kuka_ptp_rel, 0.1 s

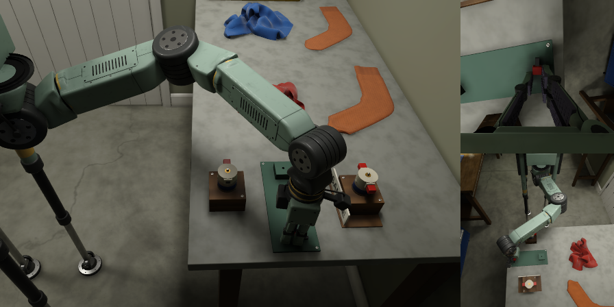R joints -17 106 96 75 73 89 -46, 796 -210 24, 0 0 -100, -17 -98 0, 15. Torso joints 570. Base. Camera 621 -600 683, 6 68 -73, 100 -5 4

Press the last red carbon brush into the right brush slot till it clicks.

PTP_REL {A1 0.06, A2 0.31, A3 -0.13, A4 -0.19, A5 -0.25, A6 0.29, A7 -0.39}
GRIP(0.0)
